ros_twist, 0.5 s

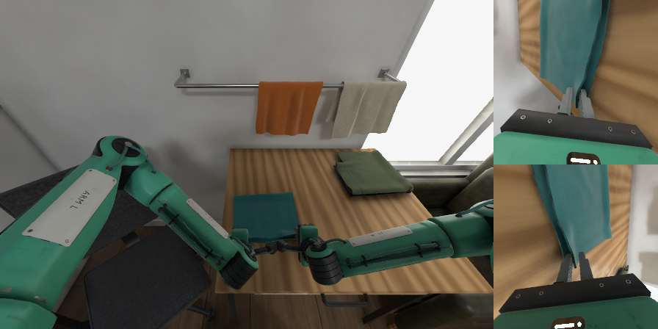R 480 -182 828, 74 2 -68, 68 1 74, 14. L 472 19 825, 73 1 -68, -68 -2 -73, 14. Base. Head 0 41. Camera 139 -2 1452, 75 0 -66, 0 -100 0

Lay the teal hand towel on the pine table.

right_twist: {linear: {x: -0.045, y: -0.001, z: 0.004}, angular: {x: 0.01, y: 0.03, z: 0.00}}
right_gripper: {position: 0.014}
left_twist: {linear: {x: -0.045, y: -0.001, z: 0.004}, angular: {x: 0.01, y: 0.03, z: 0.00}}
left_gripper: {position: 0.014}
cmd_vel: {linear: {x: 0.000, y: 0.000}, angular: {z: 0.000}}
head: {pan: 0.00, tilt: 0.00}
